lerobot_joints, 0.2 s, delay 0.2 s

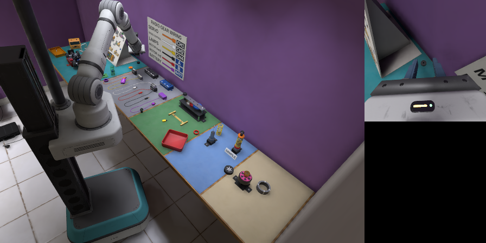R joints -58 53 87 130 15 35, 437 677 107, 23 73 -64, 97 -25 6, 38. Torso joints 532. Base. Camera 108 -852 853, 32 66 -67, 92 -38 7
{"j1.pos": -57.6, "j2.pos": 53.1, "j3.pos": 87.3, "j4.pos": 129.7, "j5.pos": 14.7, "j6.pos": 35.2, "grip.pos": 35, "t1.pos": 531.6, "forward.pos": 0.0, "left.pos": 0.0, "turn_left.pos": 0.0}

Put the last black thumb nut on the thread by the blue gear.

{"j1.pos": -58.0, "j2.pos": 56.9, "j3.pos": 85.4, "j4.pos": 134.5, "j5.pos": 13.7, "j6.pos": 35.2, "grip.pos": 35, "t1.pos": 531.7, "forward.pos": 0.2, "left.pos": 0.0, "turn_left.pos": 0.0}
